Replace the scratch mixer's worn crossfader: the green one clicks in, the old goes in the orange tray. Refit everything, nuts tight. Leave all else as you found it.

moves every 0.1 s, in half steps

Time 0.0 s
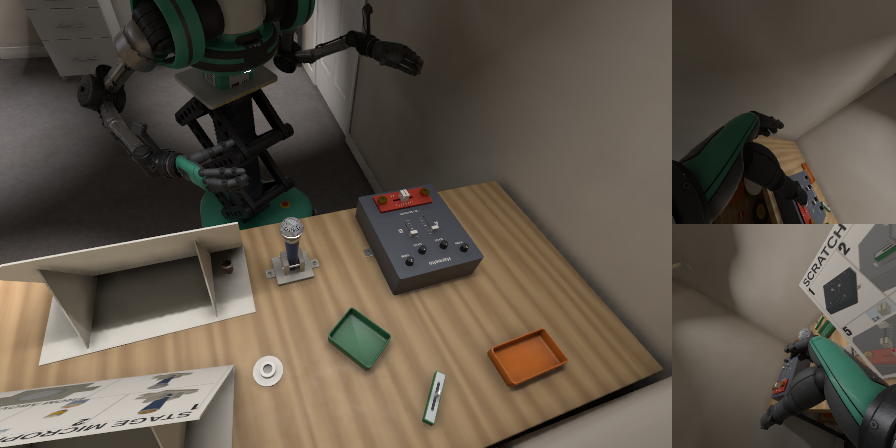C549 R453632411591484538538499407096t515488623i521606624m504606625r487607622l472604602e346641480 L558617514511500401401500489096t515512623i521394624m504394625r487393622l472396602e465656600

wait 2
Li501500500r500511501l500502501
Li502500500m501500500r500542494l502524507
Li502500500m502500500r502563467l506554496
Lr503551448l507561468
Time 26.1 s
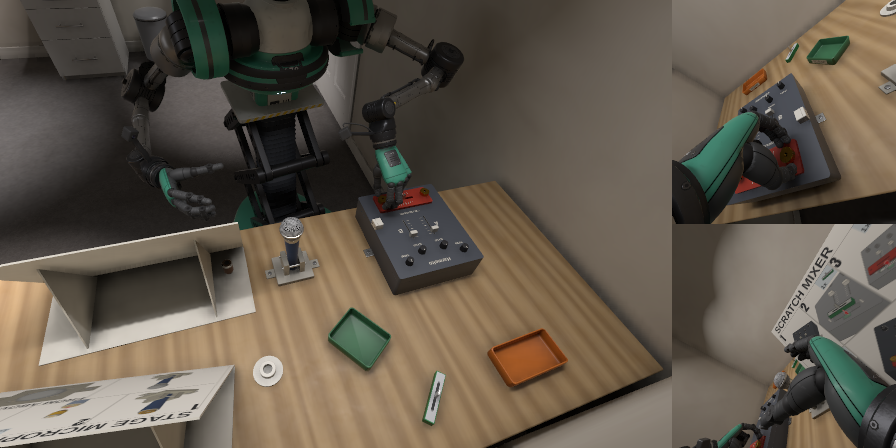C549 R446632388599484502502499400096t515488623i521606624m504606625r487607622l472604602e370641491 L544662415501600501462499592032t514476624i523429625m506429625r490459562l479460556e587610506

L502498500498602500500r500500502e519466553
L502498500498596500500r500500502l500500502
L502498500498592500500r500500502
L504498499500588502500r500500502l500500502
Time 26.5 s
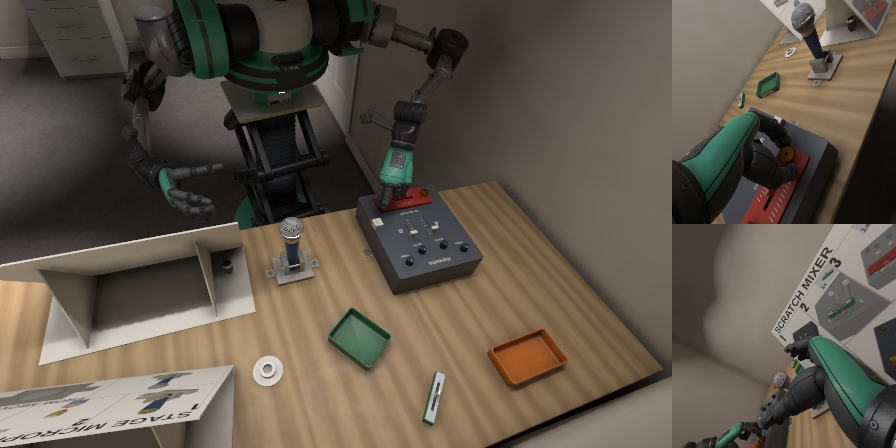C549 R446632388599484502502499400096t515488623i521606624m504606625r487607622l472604602e370641491 L545662415501600500533499595033t515477624i523429626m507429625r490459564l478460558e589604513

L504498499500588502500r500500502
L502498500500590500500
L500500500500594500500l501501501
L500500500500602502500e476512428
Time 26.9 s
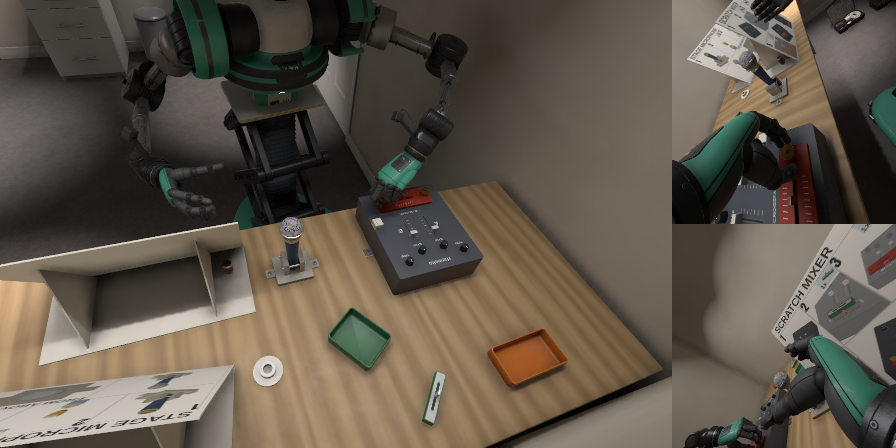C549 R446632388599484502502499400096t515488623i521606624m504606625r487607622l472604602e370641491 L545662415501600500584499554033t515477624i523429626m507429625r490459566l478461559e587606506

L500500500500612502500
L500498500500616500500
L498500500502616500500t500499501i500503500m500503500e447488398
L498500500501604498500t500497501i500506500m500505500
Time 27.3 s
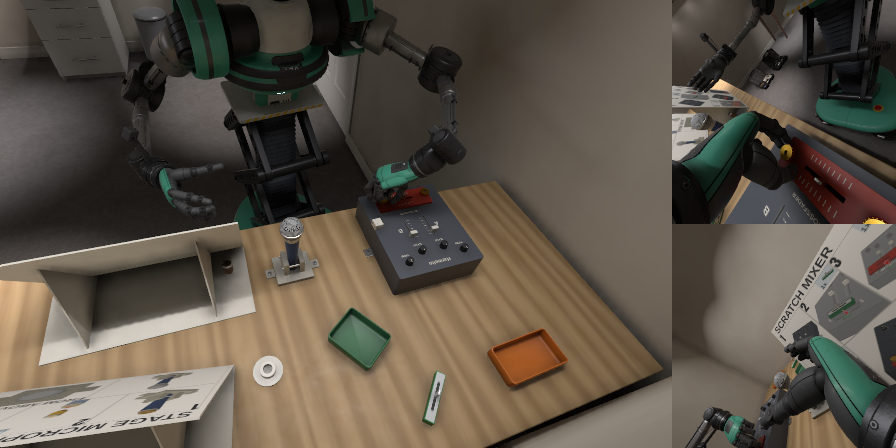C549 R446632388599484502502499400096t515488623i521606624m504606625r487607622l472604602e370641491 L546662415499600499597500474032t515477624i523430626m507430625r490460566l479461560e579607487

L500498500501590498500t500496500m500505500
L500498502501570498500t500494500i500506500m500506500e459486448
L500498502501550498500t500495500i500506500m500503500
L500500500501526498500t500496500i500501500m500500499
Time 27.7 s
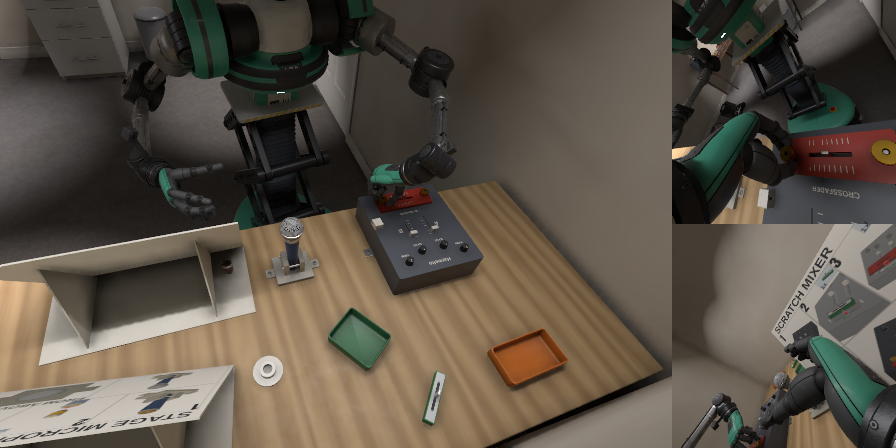C549 R446632388599484502502499400096t515488623i521606624m504606625r487607622l472604602e370641491 L545661415499600500570500429021t515471625i524436626m507435626r490460566l479461560e570604476

hold
L502500500t500494498i500505498m499505498l500500499
L500500500500500500500t501488497i499509498m499509498r500500497l500500497
L500498500t501484495i499512497m499511497l501500497
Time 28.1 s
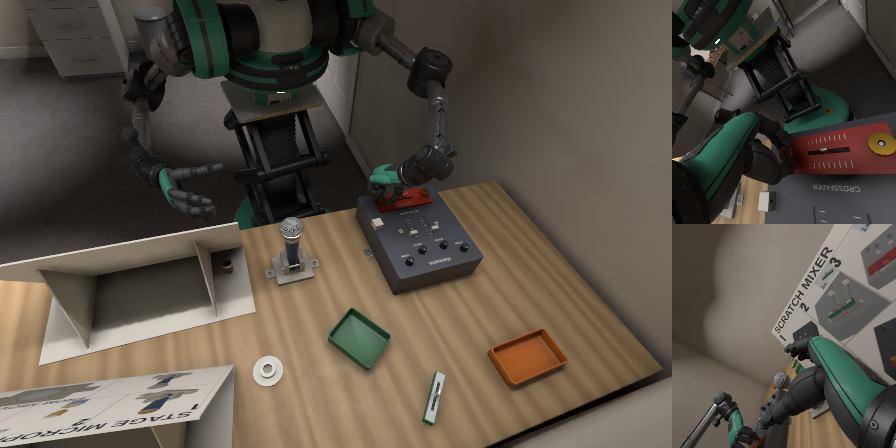C549 R446632388599484502502499400096t515488623i521606624m504606625r487607622l472604602e370641491 L546662415500600500567500426018t515469624i524437626m506435625r490460565l479461559e570604475

L500498500500496500500i498510497r500500497
L500500498500460500500t501484495r500500497l501499497
L500498498500420500500e546508553
L500498498500398500500r500500497l500500498
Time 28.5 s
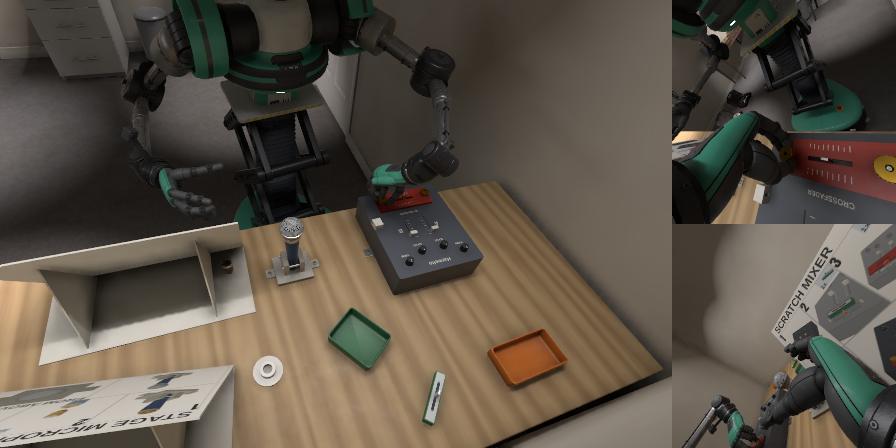C549 R446632388599484502502499400096t515488623i521606624m504606625r487607622l472604602e370641491 L545662416500600500586500448017t516469624i524438626m506436625r490460561l479460555e574605480

L500498498500392502500r500500497l500500498
L500496498499392502500e551500593
L499496496498392500500t500484495r500499497l500499498
L501496496498392500500
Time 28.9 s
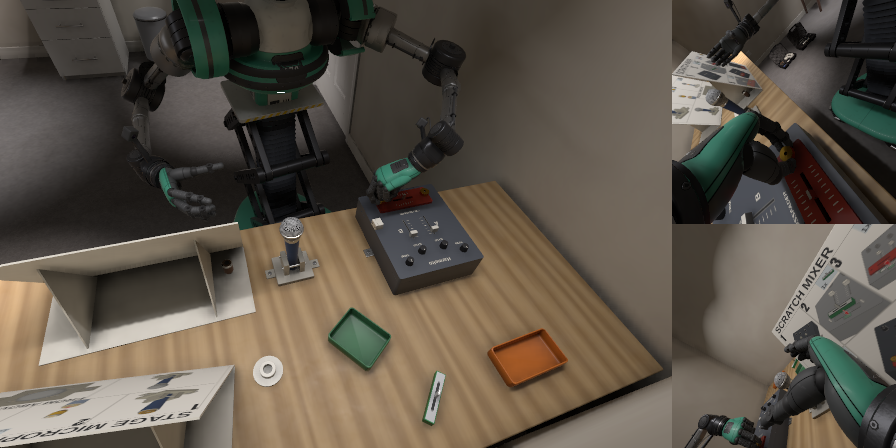C549 R446632388599484502502499400096t515488623i521606624m504606625r487607622l472604602e370641491 L545662416501600501597499523017t517469624i524438626m506437625r490460558l479460553e585606498

L501498496497392503500
L501498496497400503500t498484495r499499499l500499499e521476563
L501496496499408502500
L501498496498414500500
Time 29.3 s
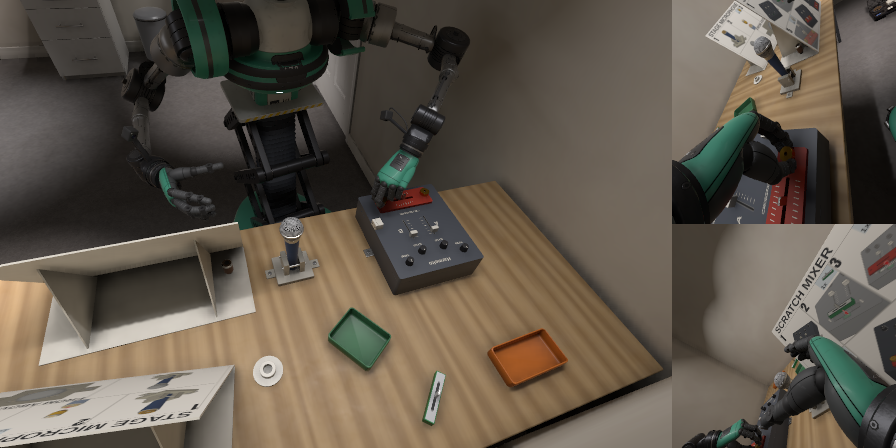C549 R446632388599484502502499400096t515488623i521606624m504606625r487607622l472604602e370641491 L545662416500600501557499582017t516470624i524439625m506437625r490458557l478459552e589602511

L501498498498414500500r500499499l500499499
L501498498498412500500
L501498498498406500500
L501498498500398500500
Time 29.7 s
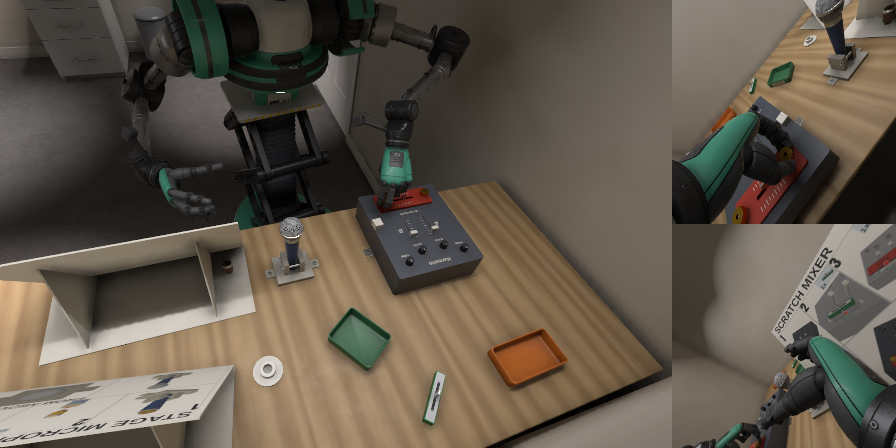C549 R446632388599484502502499400096t515488623i521606624m504606625r487607622l472604602e370641491 L544662416500600501495499600017t515470624i524439625m506437625r490458556l478458551e589603511

L501498498500394500500
L501498498500394500500
L502498500500402500500
L500500500500414500500t500486495i499506498m500507497
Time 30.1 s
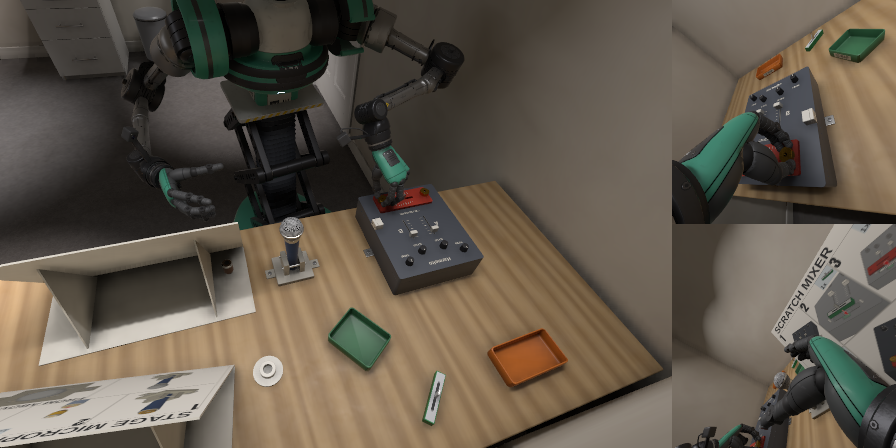C549 R446632388599484502502499400096t515488623i521606624m504606625r487607622l472604602e370641491 L544662415499600500428500569017t515470624i524440625m506437625r490458556l478458551e583609497

L500500500500432500500t500495498i500502499m500503499e468514442
L499500502502450500500t501500500i500499500m500499500
L499498502502472500500t501501500i500498500m500499500
L499500502502492500500t501502500i500498500m500499500
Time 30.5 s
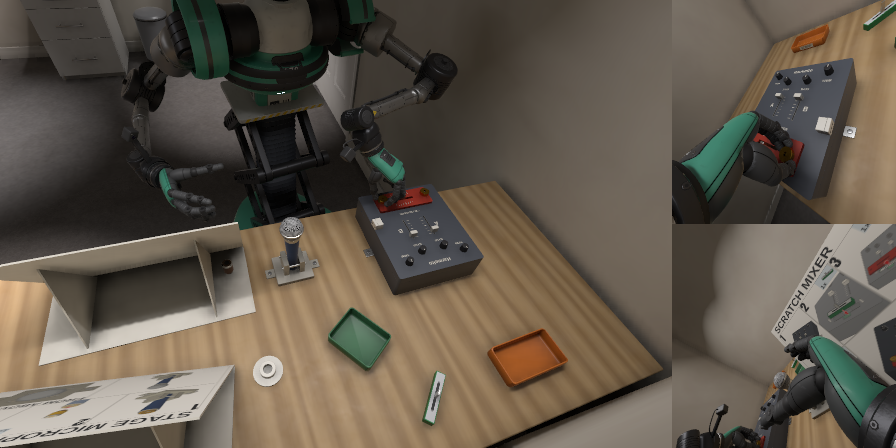C549 R446633388599484502502499400096t515488623i521606624m504606625r487607622l472604602e370641491 L544661415500600500407500537020t515471624i524438625m506435626r490458556l478458551e578612488

L500500502500512500500t500502500i500498500m500498500
L500500502500530500500t500505500i500494500m500496499r500500501l500500501
L500498500500562500500t500505500i499492500m500494499r500500503l500502504
L502498500500596498500i500494500m500496500r500501504l500501503e543472576
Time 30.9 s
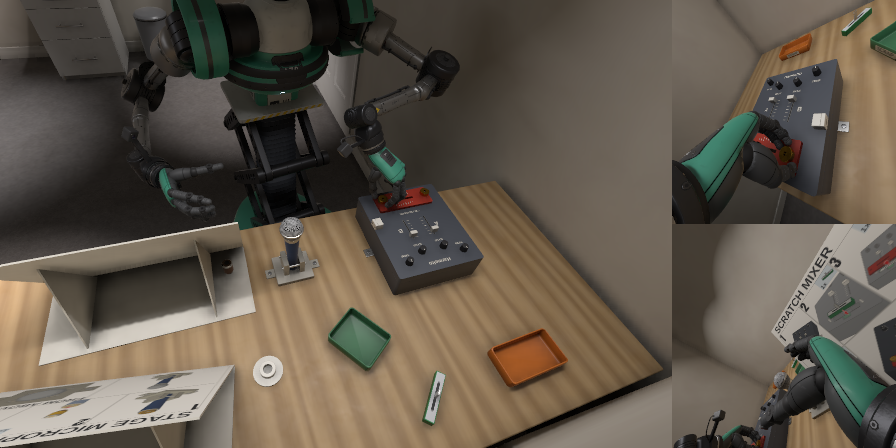C549 R446633388599484502502499400096t515488623i521606624m504606625r487607622l472604602e370641491 L544662415500600500418500558029t515476624i524432625m506431625r490458557l478459552e581611493

L502498501500614498500r500502507l500501504
L500498502500618500500r500500504
L500498502498610500500m501500500r500500504l501502504e525470570
L502496500498600500500r500500502e518464547
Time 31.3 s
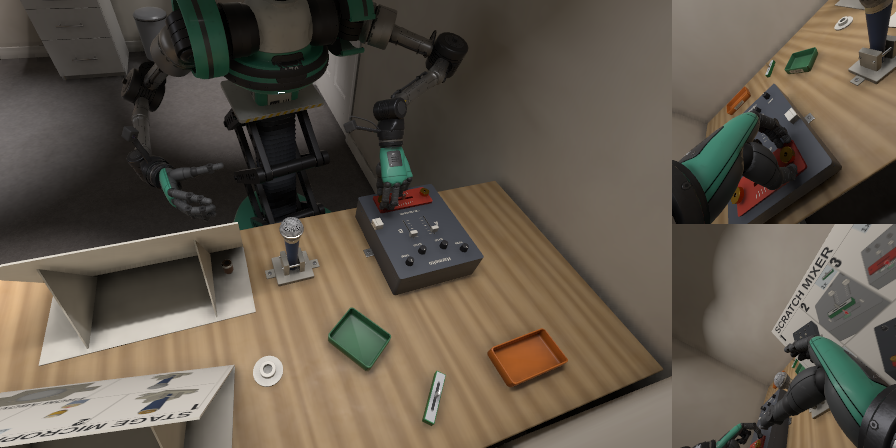C549 R446632388599484502502499400096t515488623i521606624m504606625r487607622l472604602e370641491 L544662415501600501487499599033t515477624i524429625m506429625r490459563l478460556e589604510

L502498500498592500500r500500502l501501503
L502496500499588502500r500500502
L502498500499586502500r500501501
L501496498498586500500r500501501
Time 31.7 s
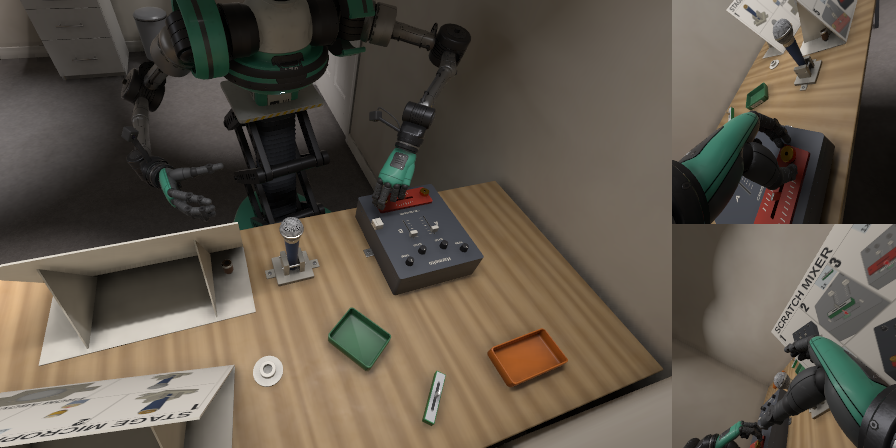C549 R446632388599484502502499400096t515488623i521606624m504606625r487607622l472604602e370641491 L545662416501600501550499586033t515477624i524429625m507429625r490459566l479461559e590601512

L501500498500590500500
L502500500500596502500
L500500500500604502500e474514426
L498498500500612500500
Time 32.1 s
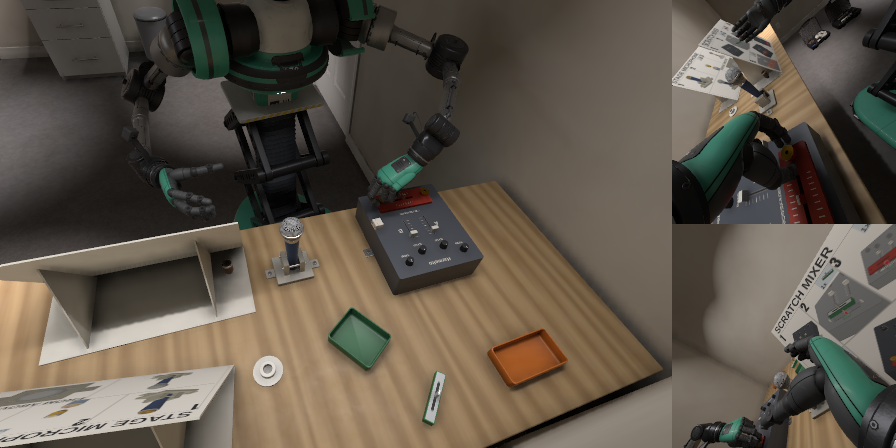C549 R446632388599484502502499400096t515488623i521606624m504606625r487607622l472604602e370641491 L545662415500600500594500533033t515477624i524429625m507429625r490460566l479461559e586605501

L498498499500618500500
L498500500502614500500t500497500i500503500m500504500e445496400
L498500500501602498500t500496500i500505500m500505500
L500498500501584498500t500496500i500505500m500505500
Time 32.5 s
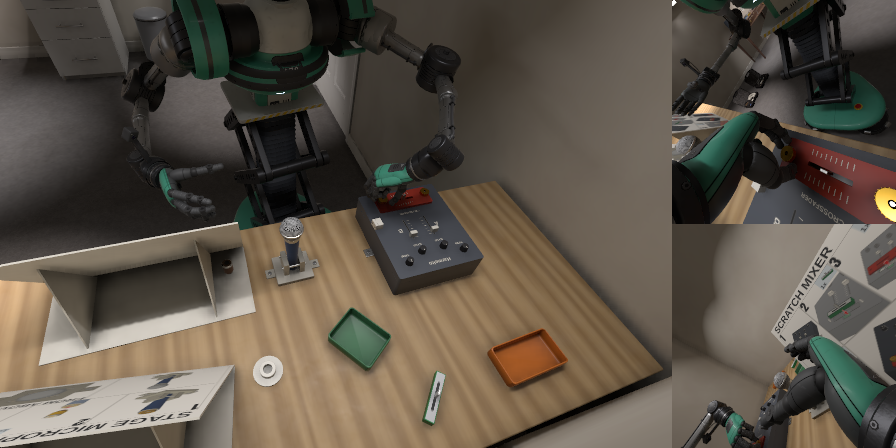C549 R446633388599484502502499400096t515488623i521606624m504606625r487607622l472604602e370641491 L545661415499600499589500454028t515475624i524431625m507432625r490460566l479461559e576604482

L500500502501564498500t500496500i500505500m500505500
L500500500500546498500t500497500i500505500m500505500
L500500500500524498500t500497500i500505500m500505500
Lt500496500m500501500
